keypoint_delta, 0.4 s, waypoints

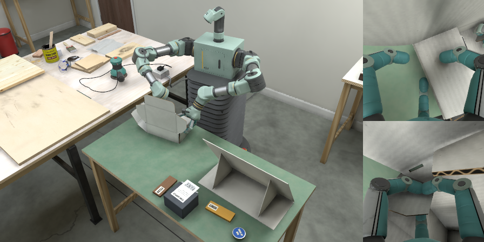R -216 1222 1485, -22 95 -22, 98 21 -6, 0, tips 0 -8 128, 5 1 127, -11 -1 138. L -42 1157 1392, -53 80 -27, -82 -41 40, 54, tips 0 36 133, 28 -17 134, -32 -18 135. Base. Camera 1236, -3 62 79, 100 4 0

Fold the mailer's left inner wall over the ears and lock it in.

R498509501488498504514503503t500513492i484492484m535487463 L484501503511511489530503487t500505505i504498505m500499504 B500500500
